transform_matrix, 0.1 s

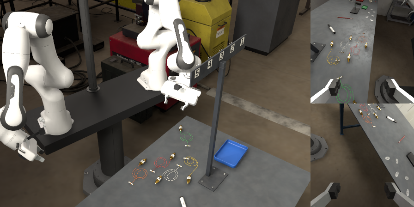R 371 -578 164, 47 54 -70, 88 -31 35, 80. L 514 103 221, 26 -76 -60, -92 -39 9, 80. Camera 1590 -915 1259, -63 52 -57, 63 77 1
right matrix: 0.030 0.884 0.466 0.371 0.782 -0.312 0.540 -0.578 0.623 0.348 -0.701 0.164; gripper: 0.080
left matrix: 0.301 -0.917 0.262 0.514 -0.527 -0.389 -0.755 0.103 0.794 0.089 -0.601 0.221; gripper: 0.080

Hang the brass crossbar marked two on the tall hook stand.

left gripper: 0.046
